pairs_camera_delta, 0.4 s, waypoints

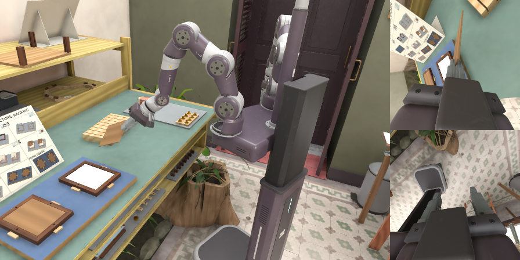R 416 -169 1713, -6 88 47, 70 -29 65, 71. L -307 -10 1284, -77 57 30, 61 52 59, 2. Base. Camera 786, 6 -89 -46

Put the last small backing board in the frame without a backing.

R: position x=+0 y=+0 z=+0 rotation rx=+0.1 ry=+0.0 rz=-0.1 | L: position x=-59 y=+58 z=-129 rotation rx=-25.0 ry=+9.5 rz=+4.0 grip=-2 | base forward=+0 left=+0 turn_left=+0.0
